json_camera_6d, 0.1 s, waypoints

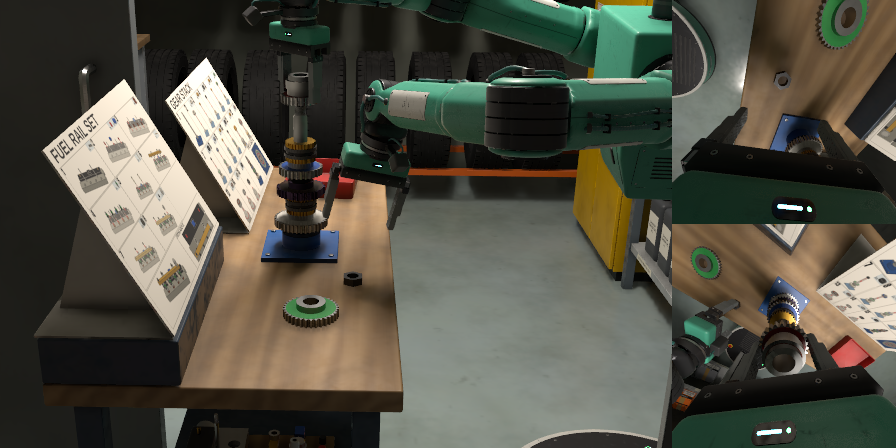R -64 -233 1593, 0 93 36, -69 -26 68, 66. L 40 -14 1545, -24 88 41, -96 -18 -20, 104. Camera 1540, 1 -93 -36
{"right": {"position": [-0.064, -0.233, 1.593], "rotation": [-0.727, 0.251, -0.640, -0.687, -0.262, 0.678], "gripper": 0.066}, "left": {"position": [0.040, -0.014, 1.545], "rotation": [0.101, 0.448, -0.888, -0.964, -0.176, -0.198], "gripper": 0.104}}

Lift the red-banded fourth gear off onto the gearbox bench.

{"right": {"position": [-0.063, -0.251, 1.607], "rotation": [-0.725, 0.247, -0.642, -0.688, -0.265, 0.675], "gripper": 0.055}, "left": {"position": [0.041, -0.027, 1.548], "rotation": [-0.073, 0.418, -0.905, -0.953, -0.296, -0.060], "gripper": 0.104}}
